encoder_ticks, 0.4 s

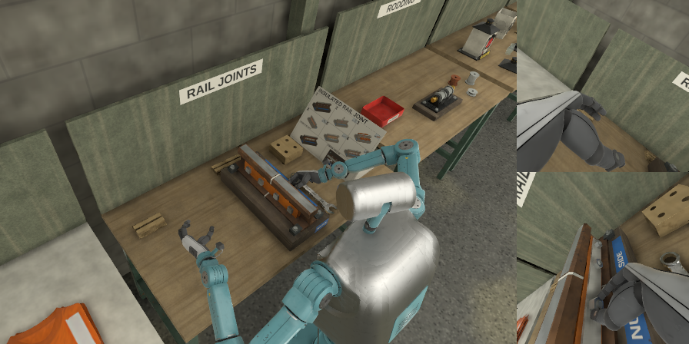R joints 107 61 -121 116 142 1 44, 522 -111 114, -3 98 -18, 89 -6 -45, 9, tips 13 29 124, 16 61 125, 6 45 63. L joints -1 57 14 126 40 -31 103, 549 333 180, 62 -74 -26, -77 -64 0, 72, tips 15 -3 125, 24 -90 125, 6 -90 125. Torso joints 212. Base. Camera -112 736 1329, 47 -48 -74, -64 -76 8
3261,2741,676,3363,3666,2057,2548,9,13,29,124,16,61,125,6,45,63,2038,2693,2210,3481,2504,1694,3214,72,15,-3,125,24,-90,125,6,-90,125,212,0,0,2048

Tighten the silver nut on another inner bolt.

3362,2704,584,3342,3725,1994,2624,0,21,62,110,21,30,109,6,45,63,2038,2693,2210,3481,2504,1694,3214,72,15,-4,125,24,-90,125,6,-90,125,212,0,0,2048
